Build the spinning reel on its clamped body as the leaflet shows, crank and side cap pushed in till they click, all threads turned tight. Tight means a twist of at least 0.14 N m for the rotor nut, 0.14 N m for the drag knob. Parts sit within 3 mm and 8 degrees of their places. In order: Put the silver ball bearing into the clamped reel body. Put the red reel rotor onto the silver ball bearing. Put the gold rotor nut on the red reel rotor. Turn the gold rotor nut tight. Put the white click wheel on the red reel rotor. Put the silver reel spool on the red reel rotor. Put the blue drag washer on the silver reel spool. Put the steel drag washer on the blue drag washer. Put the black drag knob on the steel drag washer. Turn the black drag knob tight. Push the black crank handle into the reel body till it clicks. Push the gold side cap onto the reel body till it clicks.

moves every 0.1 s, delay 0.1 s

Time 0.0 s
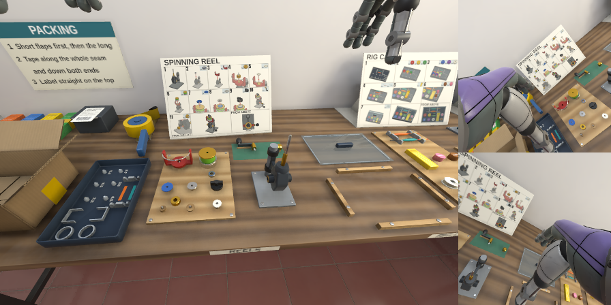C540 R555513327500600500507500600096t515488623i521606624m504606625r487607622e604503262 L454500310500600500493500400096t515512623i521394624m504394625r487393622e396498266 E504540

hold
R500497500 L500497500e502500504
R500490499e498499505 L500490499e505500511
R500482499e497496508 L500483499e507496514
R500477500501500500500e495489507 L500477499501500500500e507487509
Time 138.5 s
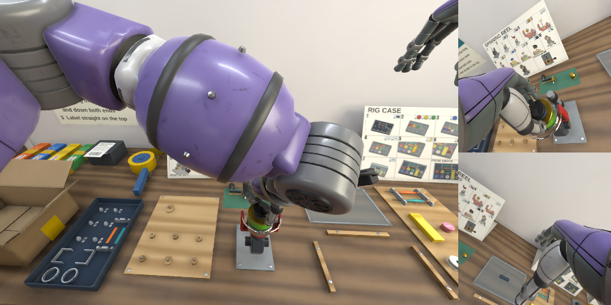C534 R587515332500600500505500600096t515488623i521606624m504606625r487607622e613516258 L518578308500600500530500404041t515481625i524425625m507425625r490460566e455503293 E503534

Lt500497499i500501500m500501500
Lt501489497i500503499m499504498r500500498
Lt502479494i499507498m499508496r500500497
L500500500500501500500t503474492i499511497m499512495
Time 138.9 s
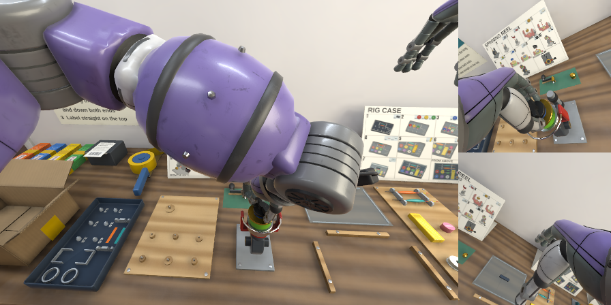C534 R587515332500600500505500600096t515488623i521606624m504606625r487607622e613516258 L518578308500600500530500404031t515475624i524430625m506430625r490460565e455503293 E503534

L499500501500510500500t503476492r500500497
L499499501500520500500t503475492i498512497m500513496r500500497
L500499501500525500500t502475492
L500499501500526500500t500475492r500500497e476501499
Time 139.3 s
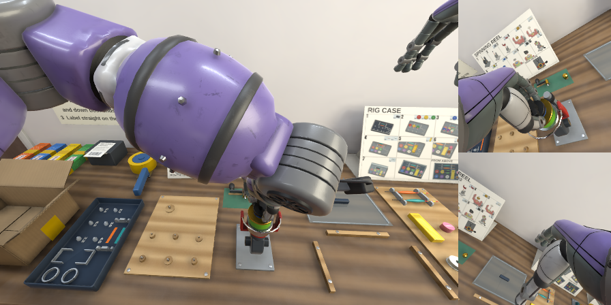C534 R587515332500600500505500600096t515488623i521606624m504606625r487607622e613516258 L518578308500600500510500400028t516474624i524431625m506431625r490460561e451503294 E503534

L500499501500526500500
L500500501500526500500r500499497
L500500501500526500500e474505498
L500499501500526500500
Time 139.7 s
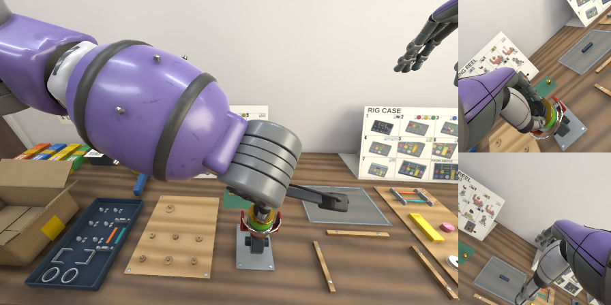C534 R587515332500600500505500600096t515488623i521606624m504606625r487607622e613517258 L518578308499600500471500404028t516474624i523431625m506431625r490459558e441504294 E503534

L500499501500525499500r500499498e476504496
L500500501500525499500
L500499501500526500500
L500499501500527500500t498475491m500511496r500498499
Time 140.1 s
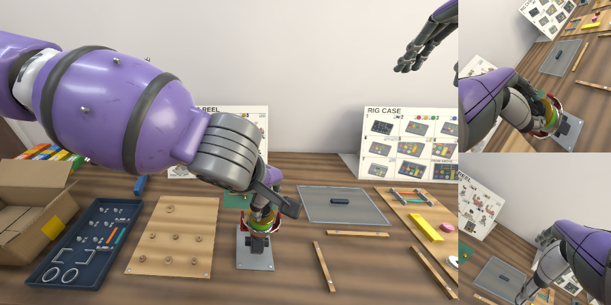C534 R587516332500600500505500600096t515488623i521606624m504606625r487607622e613517258 L517578308500600501437500422028t517474624i523431625m506432625r490458556e431507292 E503534

L500500500500526499500
L500500500499525499500e489501496
L501500500499519500500t495475492
L501499500500512500500
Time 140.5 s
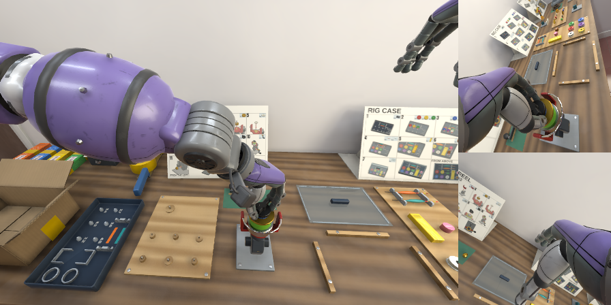C534 R587516332500600500505500600096t515488623i521606624m504606625r487607622e613517258 L517578308500600500414500450028t519474624i523431625m506432625r490456555e424508290 E503534

L501499500500510500500
L500500500500500500500t492475492i500512497
hold
hold
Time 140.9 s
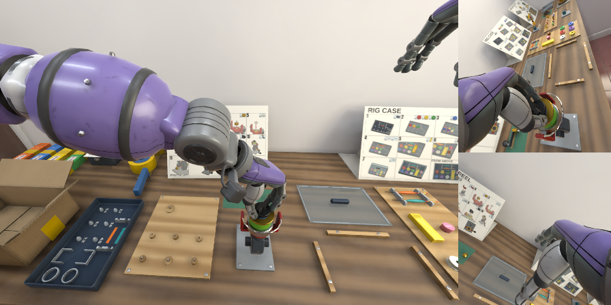C534 R587515332500600500505500600096t515488623i521606624m504606625r487607622e613517258 L517578308500600500411500454027t520474624i524431625m505433625r490456555e424509290 E503534

Lt490475491
hold
Lt495479493i499510497m501509497
Lt497490498i499505499m500504499
Lt502500500i500499500m499500500
Lt501501500m500499500
Lt500501500i500498500m500498500
Lt500502500i500498500m501498500
Lt500503500i500496500m500496500
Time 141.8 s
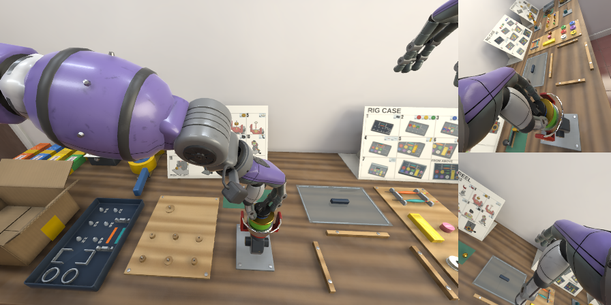C534 R587515332500600500505500600096t515488623i521606624m504606625r487607622e613517258 L517578308500600500411500455032t520476625i524429625m505431625r490456555e424509290 E503534

Lt498507500i500495500m501493500r500502504
Lt497505500i500497500m501495500r500501505
Lt496503500r500501505
Lr500501506
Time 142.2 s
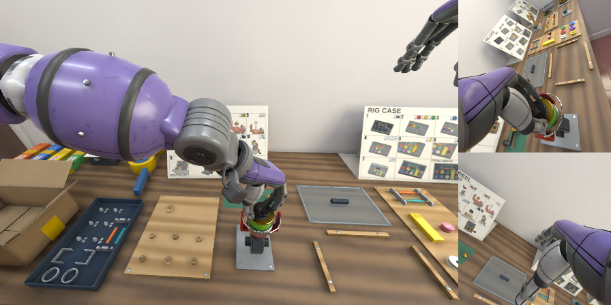C534 R587516332500600500505500600096t515488623i521606624m504606625r487607622e613517258 L517578308500600500411500455043t518482625i524424625m506425625r490458558e424509290 E503534

hold
Lr500501504
Lr500501503
hold
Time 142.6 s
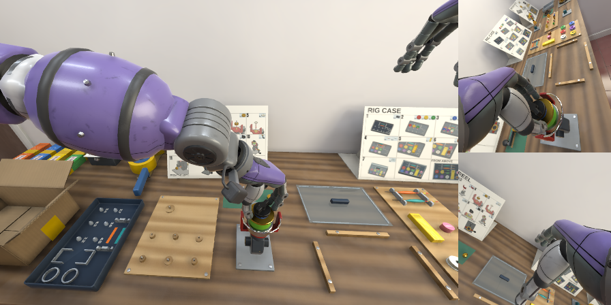C534 R587515332500600500505500600096t515488623i521606624m504606625r487607622e613517258 L517578308500600500411500455043t515482625i524424625m506424625r490459565e424509290 E503534

hold
Rm500497500
Ri498500500m500480498r500487501
Ri496500500m500453483r500460494
Ri495500500m502443459r502439468
Ri496500500m502459454r503448451
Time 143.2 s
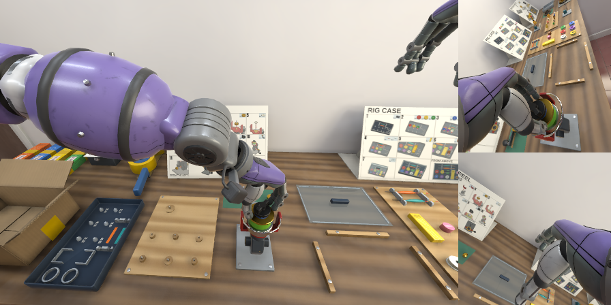C534 R587515332500600500505500600086t515488623i518605624m504572617r487580620e613517258 L517578308500600500411500455043t515482625i524424625m506424625r490460566e424509290 E503534

Rm502483466r503474452
hold
Rm500499495r500500491
Rt500501500i500495501r500500497
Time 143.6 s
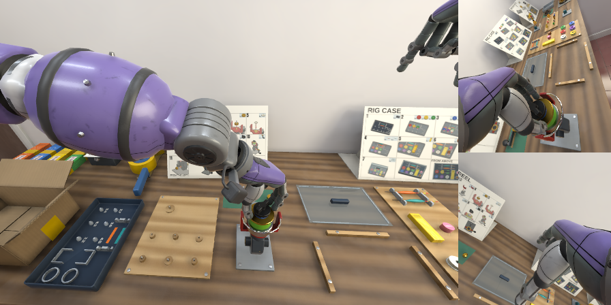C534 R587515332500600500505500600072t515488623i515605624m506544576r490540569e613517258 L517578308500600500411500455043t515482625i524424625m506424625r490460566e424509290 E503534

Rt500506501i500489501m500500499 L500491500
R500501500t500512501i500484501 L499479500500499500500t500499500i500501500m500501500
R500501499t500516501i500486500 L487477504500495500500
R500501499t500513500i500487500 L470482508500489500500t500498500e475491483
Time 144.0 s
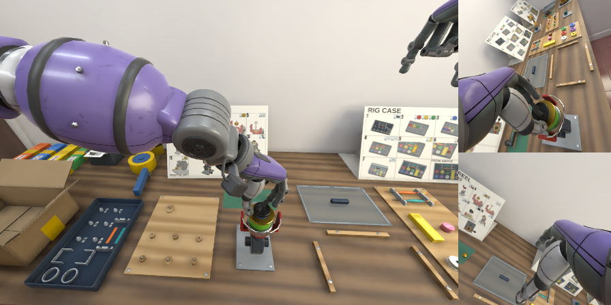C534 R587516332500600500505500600060t515494624i515594625m506543574r490540566e613517258 L517574308500600500411500454043t515482625i524424625m506424625r490460566e423507289 E503534

R499501500t500512500i500487500 L453490512500483500500t500497499m500501500e464495477
R498501500t500513500i500487500 L443499515500478500500t500490498i499504499m500504499r500500498e458503474
R499502499t500513500i500488500 L441503516500478500500t499497500i500503500m500503500r499500500e459509473
Rt500511500i500490500 L442504516499478500500t500495500i500502500r500500499
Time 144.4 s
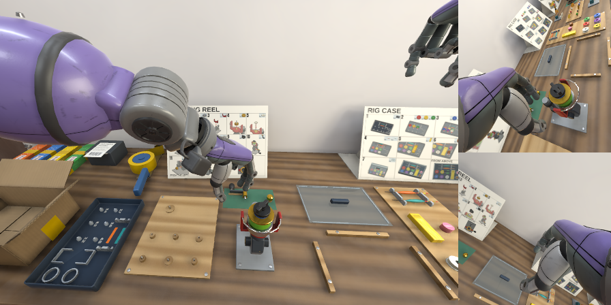C534 R587516332500600500505500600036t515510624i515578625m506543574r490540566e613517258 L499569313500600500424501435037t516478624i524426625m506426625r490460566e408505280 E503534

R500501500t500509500i500496500 L453503513499482501500t500503501i500499501m500499501r500500501
R500501500 L468503508500488501500t500499500i500500501m500501500
R500501500t501512498i501486497m500500499r500500498 L482502505500493501500t500502500i500501500m500501500
Rt500501500i499498500m500500501r500500499 Li500502500
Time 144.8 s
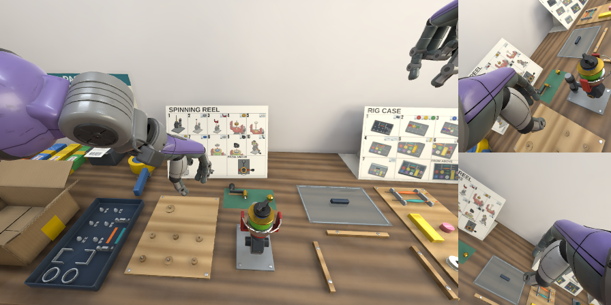C534 R587517331500600500505500600020t515522624i516570625m506543574r490540566e613517258 L479570319501600500444500417034t515476624i524427626m506428625r490460566e395511270 E503534

Rt500504499i500497499m500500501
Rt501518495i502486495m500500498r500500499 Li500501500
Rt500500501i500503501m500500499r500500501
Ri499506502m500501500
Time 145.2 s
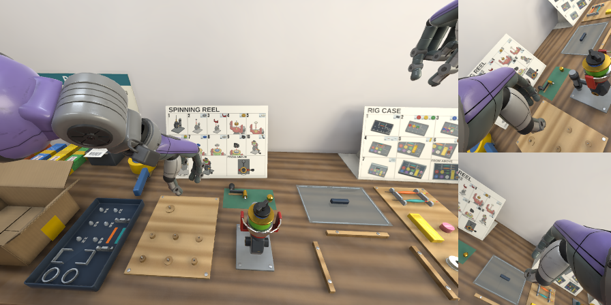C534 R587517331500600500505500600008t516530623i516562623m506543574r490540565e613517258 L477571319500600500446500416033t515477624i524429626m506429625r490460566e395511270 E503534

R497502500500499502500t499489503m500500502
R493504501500498505500m500500501
R489506502500498508500
R484507502500497511500
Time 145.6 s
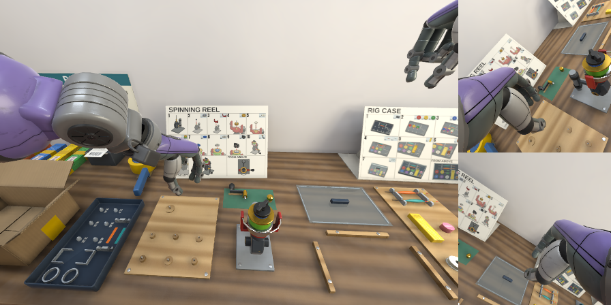C534 R585518332496600500503500600014t515526625i515567625m506544575r490540566e614518258 L477571319500600500446500416033t515477624i524429625m506429625r490460566e395511270 E503534

R479508501500496514500
R475508500500495517500
R470507499500494521500
R466505497499494524500e505513495
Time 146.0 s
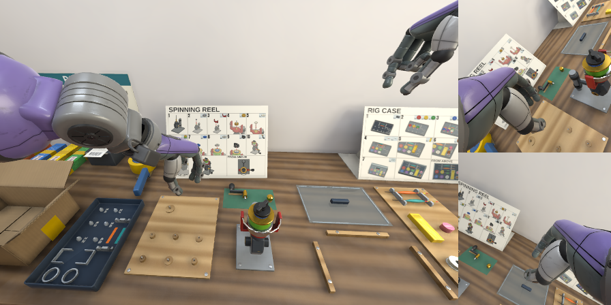C534 R575521332476597499497500600015t515526625i515568625m506544575r490540566e615522257 L477571319500600500446500416033t515477624i524429625m506429625r490460566e395511270 E503534

R463502494498494527500e506512493
R462497491497494530500e506514491
R462492488496495534500e507516490
R464486487494496537500e507516489
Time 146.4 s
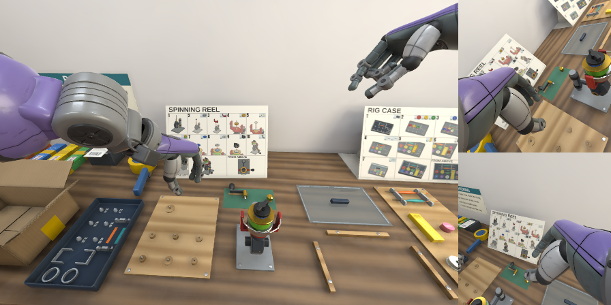C534 R558521329441581493488500599015t515526625i515568625m506544575r490540566e617528255 L477571319500600500446500416033t515477624i524429625m506429625r490460566e395511270 E503534

R469480486492497539500e507516487
R475474486489499541500e507515486
R483470488485501544500e507515484
R494470493481503545500e507514483
